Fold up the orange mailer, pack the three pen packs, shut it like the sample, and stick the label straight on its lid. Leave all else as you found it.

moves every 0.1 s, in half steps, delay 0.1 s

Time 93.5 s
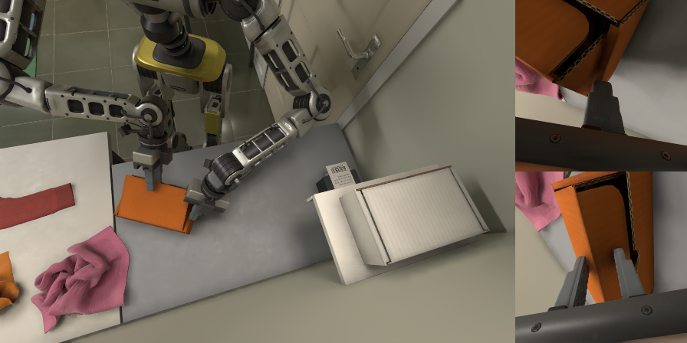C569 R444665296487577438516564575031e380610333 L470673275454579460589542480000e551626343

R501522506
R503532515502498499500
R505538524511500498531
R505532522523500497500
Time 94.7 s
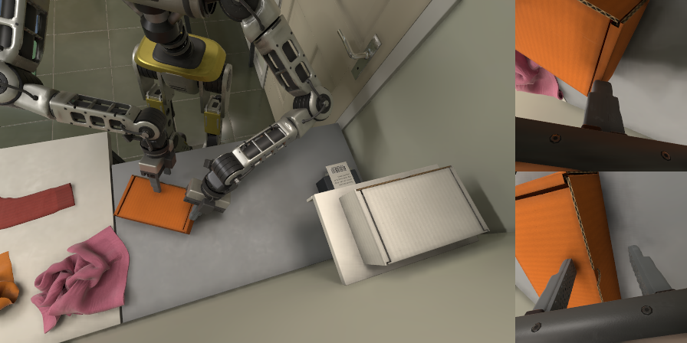C569 R445677303492592462519538590063e379615335 L470673275454579460589542480000e551626343

R505438522 L501470502
R503458515 L500470500
hold
L500500500
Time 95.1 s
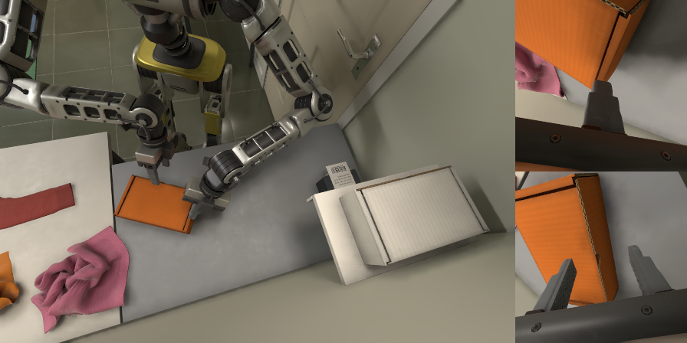C569 R446668306492593463519538591062e378611333 L471668275455580461589541481000e551624342

hold
hold
hold
B492500501
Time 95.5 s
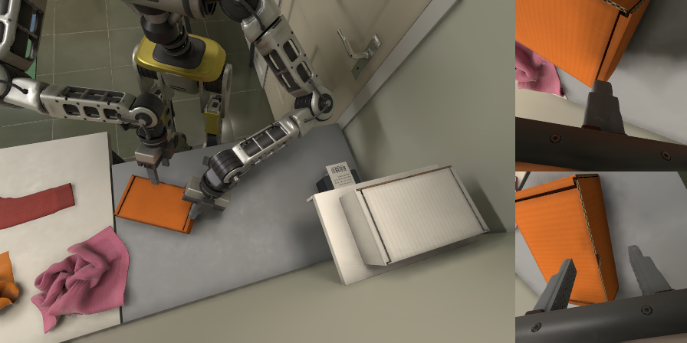C569 R446668306492593463519537591062e378611333 L471668275455580461589541481000e551624342

B479500503
B465500505
B460500506
B465500505
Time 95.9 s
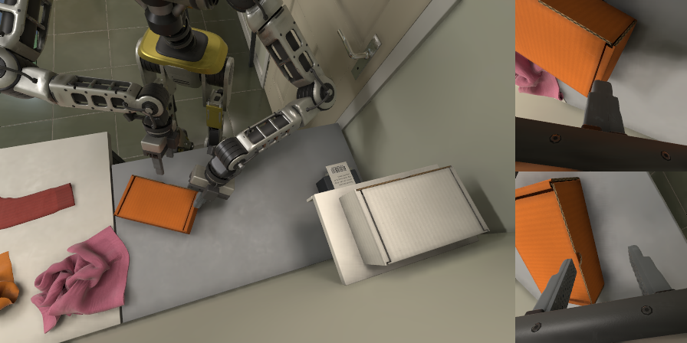C569 R449668316493593463518537591062e380611341 L474668286456581461590541482000e554624350

B480500503
hold
hold
hold
